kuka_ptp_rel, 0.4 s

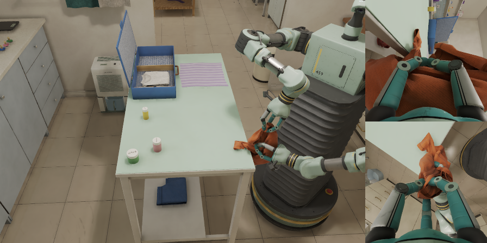R joints 105 11 -102 103 -127 106 95, 497 -29 1007, 26 -17 -95, -74 59 -31, 3, tips 0 -8 147, 11 5 147, -6 5 148. L joints 74 28 -122 88 -115 -41 55, 499 -52 883, 16 -98 -10, 51 0 86, 0, tips 0 9 142, 5 1 144, -5 0 144. Torso joints 376. Base. Camera 1367 438 1855, -49 -57 -66, -76 65 -1

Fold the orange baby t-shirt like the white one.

R: GRIP(43.8)
L: PTP_REL {A1 -0.01, A2 -0.06, A3 -0.03, A4 -0.15, A5 -0.03, A6 -0.09, A7 0.11}
L: GRIP(33.3)
